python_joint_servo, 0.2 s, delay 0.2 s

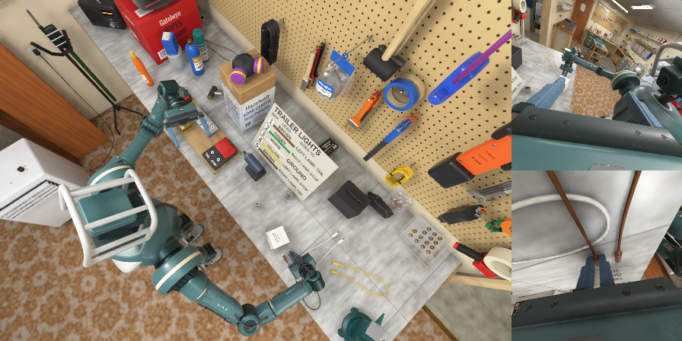R joints 16 65 -10 72 -82 91 87, 413 -477 16, 9 54 -83, -99 16 0, 10. L joints 68 31 -18 100 -51 85 -12, 382 89 463, -25 -95 -18, -95 20 25, 110. Torso joints 504. Base. Camera 280 -355 1274, 22 24 -95, 74 -67 0
right.servo_j([0.274, 1.126, -0.171, 1.249, -1.433, 1.586, 1.514])
right.gripper.move(0.010)
left.servo_j([1.185, 0.536, -0.316, 1.737, -0.897, 1.490, -0.205])
left.gripper.move(0.110)
torso.move(0.504)
base.move(0.000, 0.000, 0.000)

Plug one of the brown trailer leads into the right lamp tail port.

right.servo_j([0.311, 1.218, -0.085, 1.371, -1.370, 1.693, 1.623])
right.gripper.move(0.000)
left.servo_j([1.166, 0.547, -0.332, 1.748, -0.921, 1.484, -0.203])
left.gripper.move(0.061)
torso.move(0.505)
